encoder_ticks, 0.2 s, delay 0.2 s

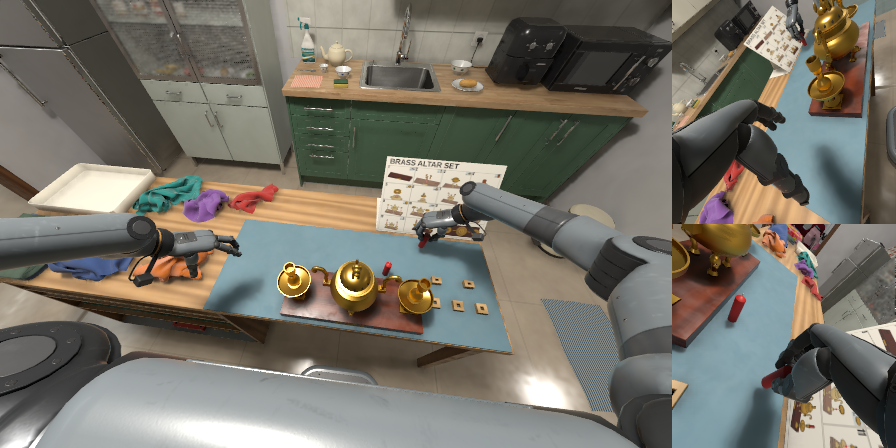R joints 55 52 -76 61 127 -49 -81, 604 -262 103, 0 0 -100, 23 97 0, 14, tips 17 29 123, 25 59 125, 6 61 124, -13 42 57. L joints 49 115 -87 130 126 -16 -54, 377 372 214, 1 0 -100, -70 72 0, 96, tips 16 13 122, 29 -106 123, 6 -106 125, -13 -40 66. Torso joints 805. Base. Camera 125 8 772, 60 7 -80, 11 -99 0
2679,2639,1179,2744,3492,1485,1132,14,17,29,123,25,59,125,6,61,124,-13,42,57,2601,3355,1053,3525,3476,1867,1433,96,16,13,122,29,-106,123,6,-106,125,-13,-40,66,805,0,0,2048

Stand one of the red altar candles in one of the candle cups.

2747,2793,1154,2978,3487,1458,1194,0,18,39,121,25,53,123,6,56,123,-13,41,58,2601,3354,1053,3524,3477,1867,1432,96,17,13,121,29,-106,123,6,-107,125,-13,-40,66,806,0,0,2048
